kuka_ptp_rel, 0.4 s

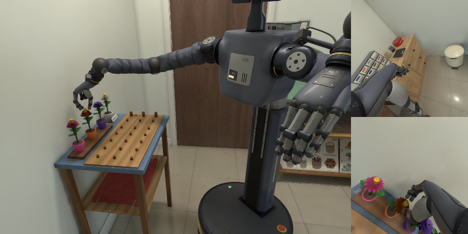R joints 63 53 -51 77 39 -78 53, 660 -466 192, 3 -2 -100, 80 -59 3, 25, tips 15 27 124, 24 67 125, 6 67 125, -10 40 62, -22 40 55. L joints 18 74 23 117 78 -100 21, 423 440 360, 0 0 -100, -100 0 0, 96, tips 15 12 123, 21 -106 124, 4 -106 125, -13 -107 122, -28 -104 102. Torso joints 673. Base. Camera 803 624 588, -46 -78 -43, -85 53 -5

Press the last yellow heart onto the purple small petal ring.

R: PTP_REL {A1 0.22, A2 -0.01, A3 0.05, A4 0.00, A5 0.06, A6 -0.23, A7 -0.13}
R: GRIP(25.2)
R: SET_ring({ring_x 0.1, ring_y -0.1, ring_z 2.3})
R: SET_little({little_x -0.2, little_y -0.2, little_z 1.4})
